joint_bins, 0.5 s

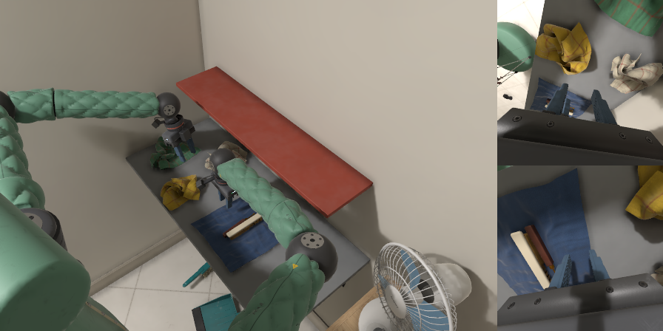R joints 79 -16 -104 69 -96 76 -95, 638 434 61, 0 0 -100, -3 100 0, 34. L joints 81 91 -94 109 98 -67 -57, 598 624 171, 10 -26 -96, 94 33 2, 45. Torso joints 752. Base. Camera 208 -330 1164, 39 57 -72, 82 -57 0

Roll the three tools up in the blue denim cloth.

124 126 125 123 126 125 126 78 128 128 128 128 128 128 128 104 128 128 128 128
